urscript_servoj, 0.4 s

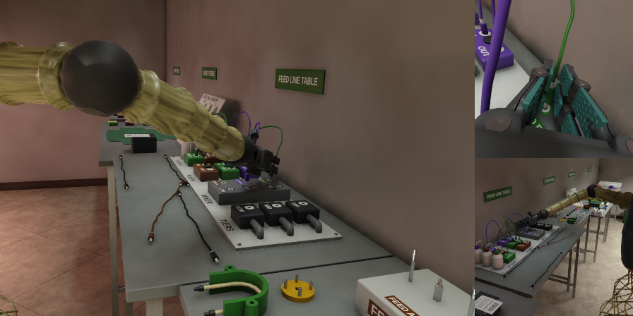R joints 94 58 64 92 -21 5 -65, 957 -343 93, 83 43 -35, 46 -89 0, 12. Torso joints 623. Camera 214 -1279 378, 54 82 -22, 84 -54 4
servoj([1.6468, 1.0192, 1.1132, 1.5989, -0.3643, 0.0903, -1.1412])
rq_move(227)
set_torso([0.623])

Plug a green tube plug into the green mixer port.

servoj([1.7043, 1.0105, 1.0353, 1.6075, -0.3366, 0.0918, -1.1392])
rq_move(233)
